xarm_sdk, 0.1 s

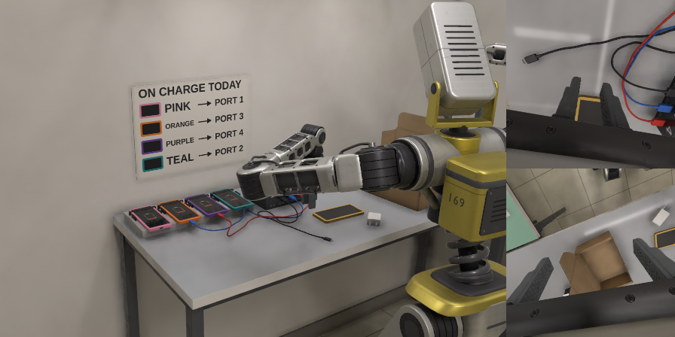R 290 -281 1139, 0 0 -100, 0 100 0, 110. L 413 166 899, 0 0 -100, 100 3 0, 28. Base. Camera -833 935 1518, 85 -40 -33, -42 -91 2
right.set_servo_cartesian([290.0, -280.9, 1138.7, 179.9, 0.0, 180.0])
right.set_gripper_position(850)
left.set_servo_cartesian([412.7, 165.9, 899.2, 179.9, -0.1, 91.4])
left.set_gripper_position(215)
base.move(0.0, 0.0, 0.0)

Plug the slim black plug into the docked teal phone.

left.set_servo_cartesian([385.5, 164.2, 898.2, 179.9, -0.1, 75.4])
left.set_gripper_position(192)
